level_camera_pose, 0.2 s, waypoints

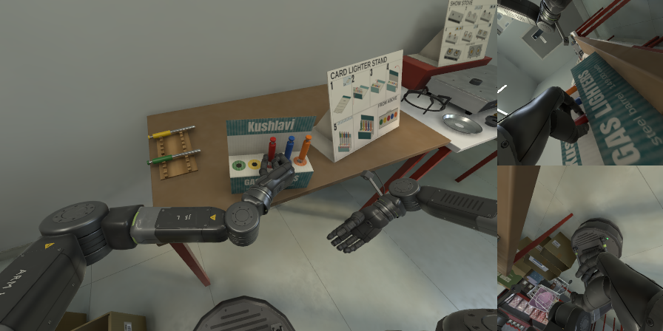R 257 512 199, -87 -8 -49, -10 99 2, 29, tips 15 25 125, 21 69 126, 4 69 125, -13 69 121, -27 72 109. L 76 381 368, -13 4 99, -99 3 -13, 6, tips 15 -31 124, 16 -60 125, 7 -45 63, -10 -43 56, -22 -42 51. Base. Camera 491, 2 75 66, 100 -3 0
R564628300413492451490599502029t500500500i500500500m500500500r500500500l500500500 L519595342487504599401503487006t500500500i500500500m500500500r500500500l500500500 B500500500

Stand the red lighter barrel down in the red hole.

R564628300413492451490599502030i500501500m500501501r500499500 L519595342487505599401503487000t503486496i502513495
